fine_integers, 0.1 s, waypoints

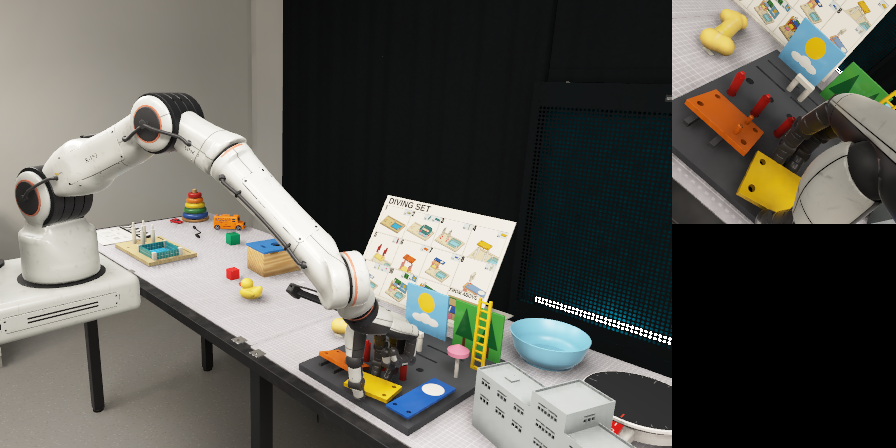R 428 -575 36, 4 1 -100, 98 17 4, 55, tips 21 24 177, 34 99 178, 9 100 178, -14 57 93, -30 55 84. Base. Camera -280 -1204 587, 67 70 -25, 73 -68 3
42803,-57502,3605,20058,23886,565,5452,2115,2394,17675,3363,9941,17822,881,10011,17809,-1412,5730,9308,-2997,5514,8408,0,0,0

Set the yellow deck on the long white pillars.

42831,-57465,5076,20079,23910,387,3864,2205,4117,17386,3258,9016,17577,881,9308,17559,-1405,5725,8595,-2913,5669,7754,12,-7,-7
